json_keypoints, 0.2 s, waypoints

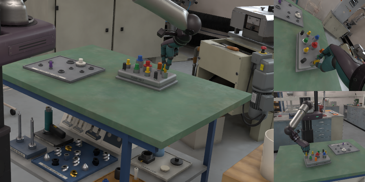R 683 -212 93, 6 7 -100, 61 79 9, 0, tips 14 36 124, 16 56 125, 7 45 63, -10 43 56, -22 42 51. Base. Camera -863 -917 621, 82 44 -36, 49 -87 7
{"arm": {"points": [676.4, -220.6, 212.5, 677.2, -220.4, 92.1, 689.4, -204.5, 93.9], "thumb": [14.2, 35.7, 124.3], "index": [16.2, 56.4, 125.0], "middle": [6.7, 45.1, 62.7], "ring": [-9.8, 43.1, 55.7], "little": [-21.8, 42.0, 50.8]}, "base": [0.0, 0.0, 0.000]}

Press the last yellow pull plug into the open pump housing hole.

{"arm": {"points": [677.5, -219.5, 204.6, 677.2, -220.3, 84.2, 689.4, -204.5, 85.7], "thumb": [16.8, 53.6, 117.8], "index": [19.1, 40.8, 118.5], "middle": [6.6, 45.1, 62.9], "ring": [-9.9, 43.3, 55.5], "little": [-21.4, 42.0, 50.8]}, "base": [-0.6, 0.3, 0.000]}
